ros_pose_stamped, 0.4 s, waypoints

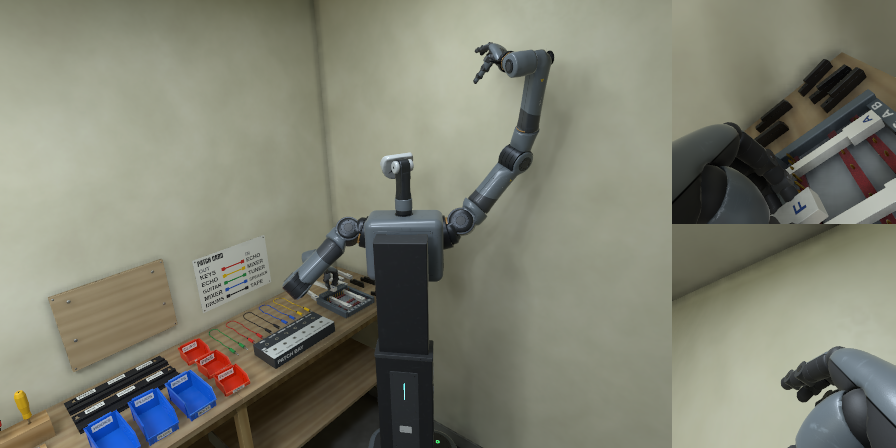R 187 -266 1941, 73 54 -42, 57 -14 81, 96, tips 17 -13 122, 29 106 123, 6 107 125, -18 107 121. L 344 397 967, 4 1 -100, -88 48 -3, 16, tips 17 -29 123, 25 -61 125, 6 -62 124, -13 -42 57. Base. Camera -1454 -131 1916, 92 24 -32, 23 -97 -8
right_pose: {position: {x: 0.1872, y: -0.2657, z: 1.9414}, orientation: {x: 0.545, y: 0.643, z: 0.524, w: 0.123}}
right_gripper: {position: 0.0960}
right_thumb: {thumb_x: 0.0168, thumb_y: -0.0127, thumb_z: 0.1219}
right_index: {index_x: 0.0291, index_y: 0.1060, index_z: 0.1235}
right_middle: {middle_x: 0.0056, middle_y: 0.1070, middle_z: 0.1246}
right_ring: {ring_x: -0.0180, ring_y: 0.1068, ring_z: 0.1211}
left_pose: {position: {x: 0.3444, y: 0.3965, z: 0.9671}, orientation: {x: -0.512, y: 0.859, z: -0.008, w: 0.020}}
left_gripper: {position: 0.0162}
left_thumb: {thumb_x: 0.0166, thumb_y: -0.0288, thumb_z: 0.1230}
left_index: {index_x: 0.0248, index_y: -0.0613, index_z: 0.1248}
left_middle: {middle_x: 0.0056, middle_y: -0.0618, middle_z: 0.1241}
left_ring: {ring_x: -0.0135, ring_y: -0.0418, ring_z: 0.0570}
base: {forward: 0.0000, left: 0.0000, turn_left: 0.000}

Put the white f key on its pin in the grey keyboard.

right_pose: {position: {x: 0.1869, y: -0.2662, z: 1.9414}, orientation: {x: 0.545, y: 0.643, z: 0.524, w: 0.123}}
left_pose: {position: {x: 0.3327, y: 0.3046, z: 0.9548}, orientation: {x: -0.476, y: 0.879, z: -0.009, w: 0.021}}
left_gripper: {position: 0.0014}
left_thumb: {thumb_x: 0.0205, thumb_y: -0.0558, thumb_z: 0.1130}
left_index: {index_x: 0.0238, index_y: -0.0468, index_z: 0.1192}
left_middle: {middle_x: 0.0056, middle_y: -0.0495, middle_z: 0.1185}
left_ring: {ring_x: -0.0133, ring_y: -0.0418, ring_z: 0.0570}
